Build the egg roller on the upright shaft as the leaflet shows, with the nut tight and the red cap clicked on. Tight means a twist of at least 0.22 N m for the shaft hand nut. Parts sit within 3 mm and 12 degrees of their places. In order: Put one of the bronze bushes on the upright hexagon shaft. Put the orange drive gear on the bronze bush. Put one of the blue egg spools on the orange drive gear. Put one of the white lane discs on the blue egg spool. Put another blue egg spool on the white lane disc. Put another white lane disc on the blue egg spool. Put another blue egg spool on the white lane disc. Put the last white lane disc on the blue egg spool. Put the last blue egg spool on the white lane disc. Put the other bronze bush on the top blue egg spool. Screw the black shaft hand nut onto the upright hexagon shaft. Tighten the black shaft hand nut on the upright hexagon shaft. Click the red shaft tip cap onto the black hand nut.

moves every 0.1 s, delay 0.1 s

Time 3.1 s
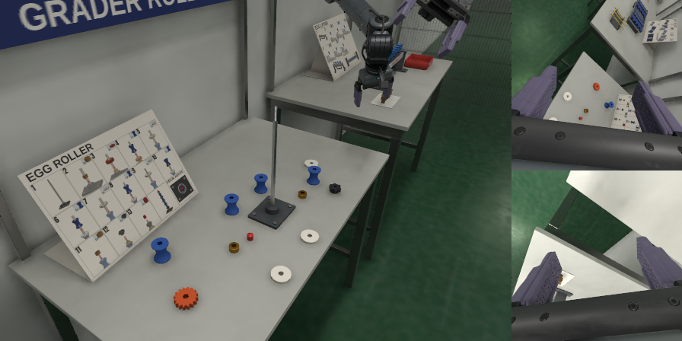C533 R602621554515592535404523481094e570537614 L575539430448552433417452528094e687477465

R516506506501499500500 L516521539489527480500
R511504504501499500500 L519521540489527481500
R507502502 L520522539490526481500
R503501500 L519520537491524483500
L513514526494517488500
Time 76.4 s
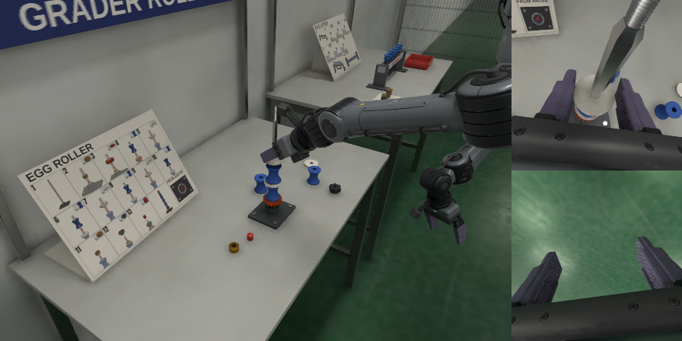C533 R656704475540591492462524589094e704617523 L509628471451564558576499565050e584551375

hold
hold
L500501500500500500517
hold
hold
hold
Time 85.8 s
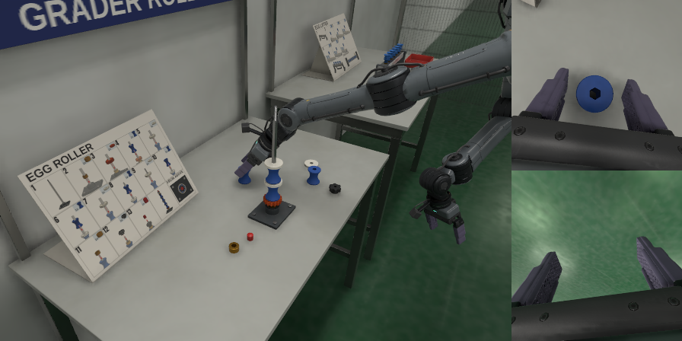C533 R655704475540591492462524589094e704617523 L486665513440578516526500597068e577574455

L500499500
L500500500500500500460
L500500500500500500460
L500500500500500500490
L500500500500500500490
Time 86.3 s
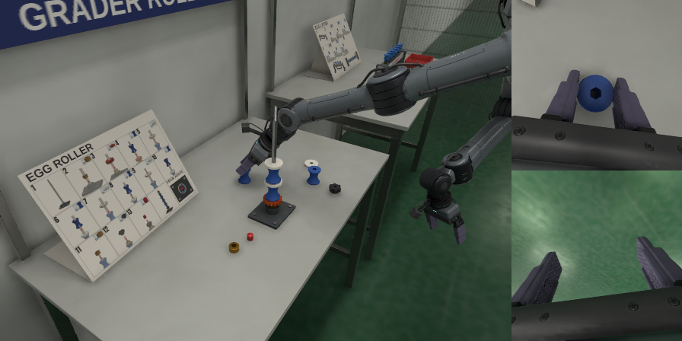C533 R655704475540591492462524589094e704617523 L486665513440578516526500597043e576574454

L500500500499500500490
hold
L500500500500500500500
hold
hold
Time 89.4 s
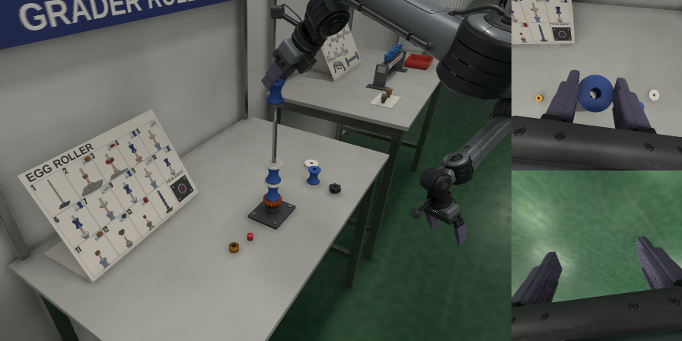C533 R656704475540591492462524589094e704618523 L509575471454578541567500574043e577534381

L500500500
hold
L500501500
L500509500
L499517500
L499523500
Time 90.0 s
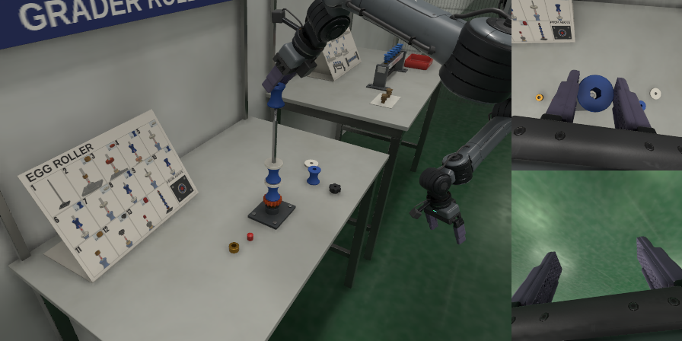C533 R655704475540591492462524589094e704618523 L509578471454578541567500574043e578535380

L500525500501500500500
L501522500
L500519499e502503498
L500521499
L500526500500500500500
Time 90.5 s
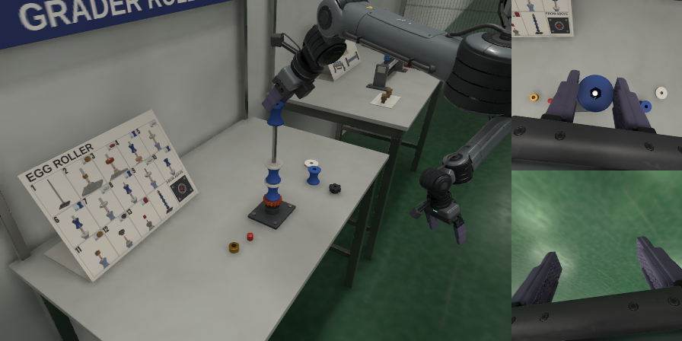C533 R656704475540591492462524589094e704617523 L509590471454578542567500574043e579539379

L500537500
L500545500
L500546500
L500541500
L500530500
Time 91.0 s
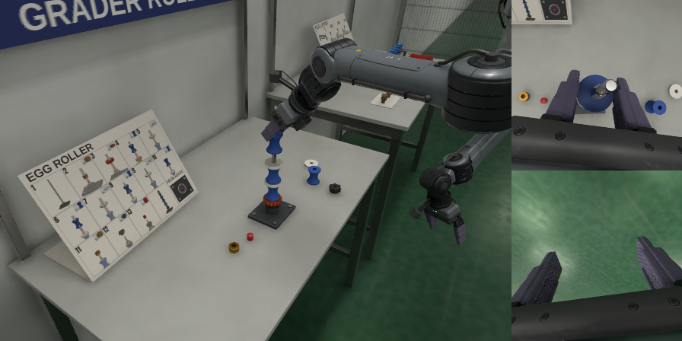C533 R656704475540591492462524589094e704617523 L509612471454578542567500574043e580547379

L500519500
L500508500
hold
hold
L500501500500500500517
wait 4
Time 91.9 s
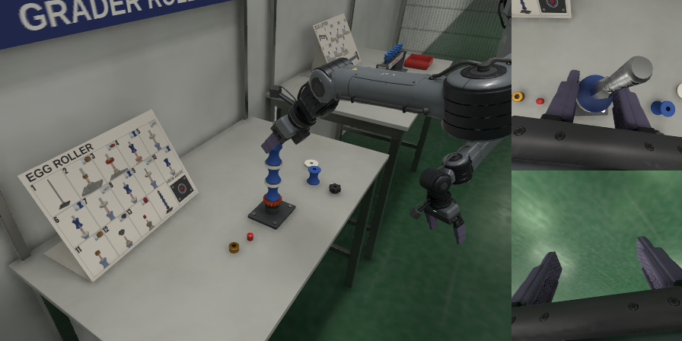C533 R655704475540591492462524589094e704617523 L509619471454578542567500574043e580550379

hold
hold
hold
L502498498
L511494490
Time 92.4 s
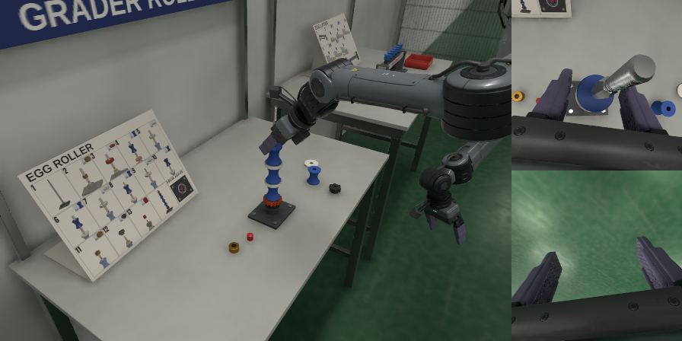C533 R655704475540591492462524589094e704617523 L509619471454578542567500574060e580550379

L522491482
L534494482
L541500490500499499517
L537514511
L530526530499499499500e488511515
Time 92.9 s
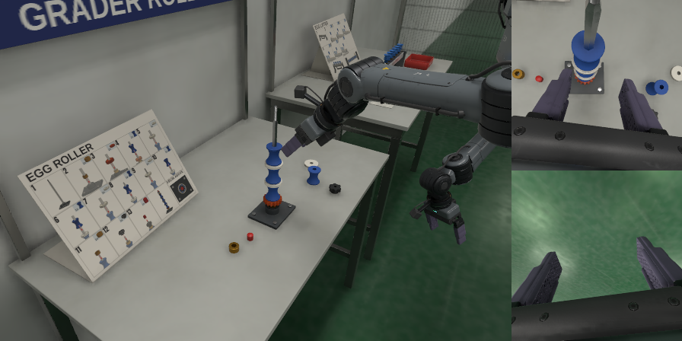C533 R656704475540591492462524589094e704617522 L525618465454578541566500575060e588547369

L526530539499498500500
L525530539500498500500
L525532538500498499500
L523530540500498499500
L520528543500498500500
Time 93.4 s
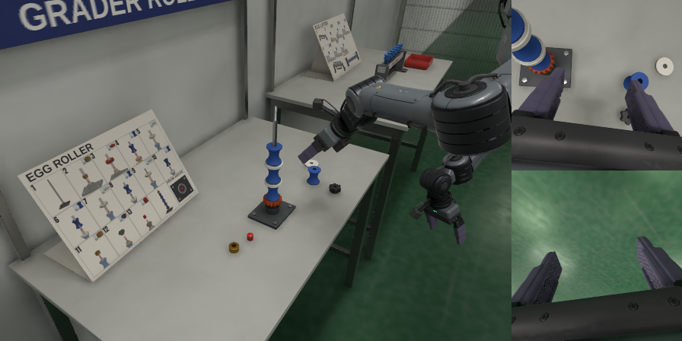C533 R656704475540591492462524589094e704617523 L539635486453579539564499577077e580558382

L517527544499498500500
L516527545e489523547
L513526547500498500500e492521549
L509524548500498500500
L508523549500498499500
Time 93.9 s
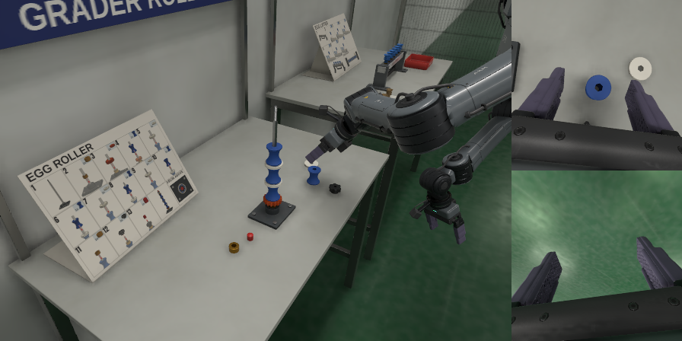C533 R655704475540591492462524589094e704617523 L547650511452580537561500579077e574571406

L506522549500498499500
L506521548500498500500
L504517538
L503511526
L501506512
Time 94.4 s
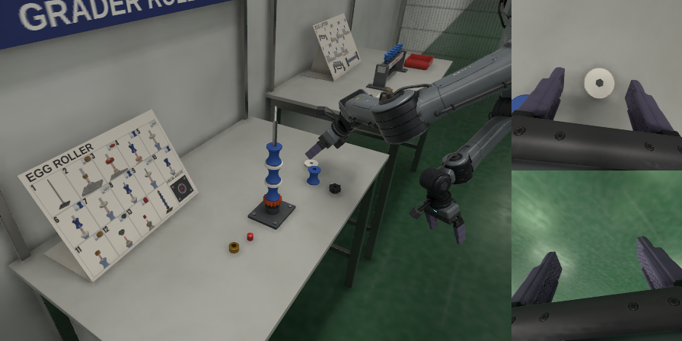C533 R656704475540591493462524589094e704617523 L550661535452580535558500581077e576581433

hold
hold
hold
L496509503
L493518505
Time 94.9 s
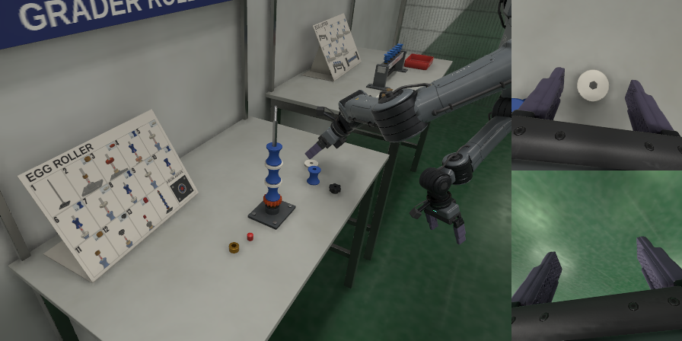C533 R655704475540591492462524589094e704617522 L550662537452580535559500581077e577581437

L493520505499500500500
L494519504
L496517502
L499513501
L500507500
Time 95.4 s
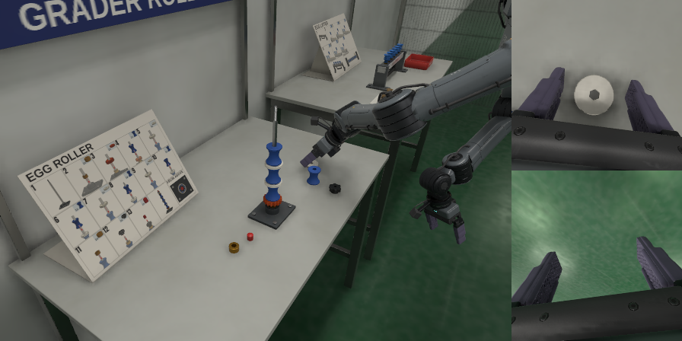C533 R655704475540591492462524589094e704617522 L547672539452581534559500581077e579584443

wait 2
L500500500500500500460
L500500500500500500460
L500500500500500500460
hold
L500500500500500500460
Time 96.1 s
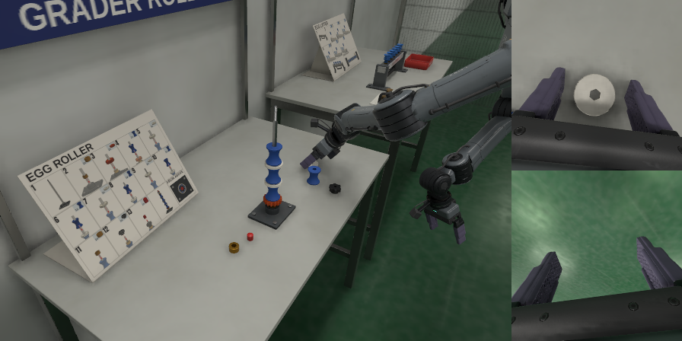C533 R655704475540591492462524589094e704617522 L547673539452581534559500581068e580584443

L500500500500500500460
L500500500500500500490
L500500500500500500490
L500500500500500500490
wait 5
L500486500
L499470498
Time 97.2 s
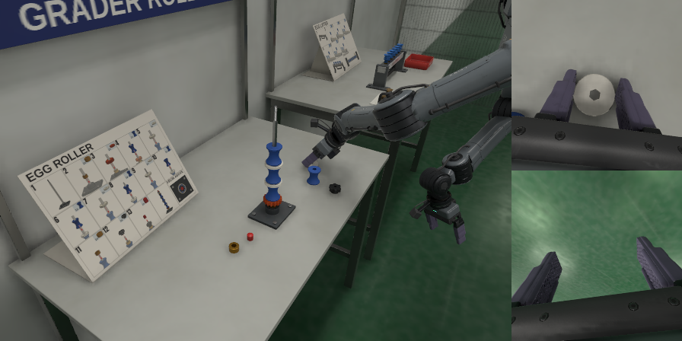C533 R655704475540591492462524589094e704617522 L547673539452581534559500581050e580584443

L493460490500499499500
L489457482
L486456476500499500500
L484458474
L484459473
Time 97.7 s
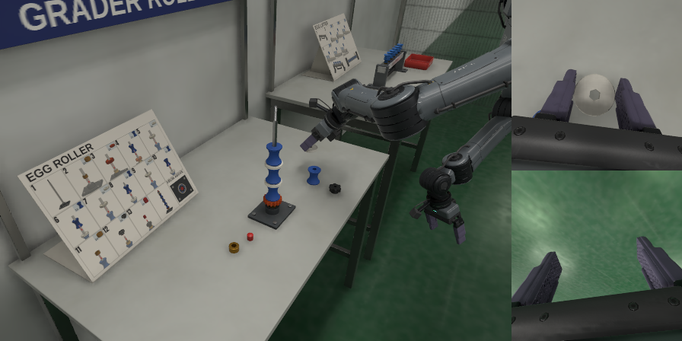C533 R655704475540591492462524589094e704617522 L543650531452580534558500582050e574578432

L484458473500499500500
L484458473
L484458473
L484458473499499499500
L484458473
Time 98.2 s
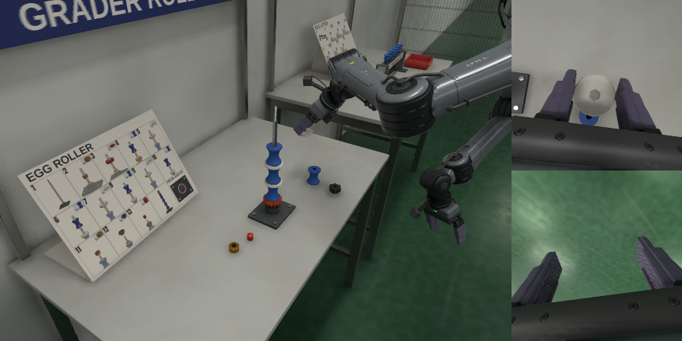C533 R656704475540591492462524589094e704617522 L534627516451580534557500582050e570568417

L484458473500499500500
L484458473500499500500
L484458473
L484459473499499499500e497470482
L484459472e498460480
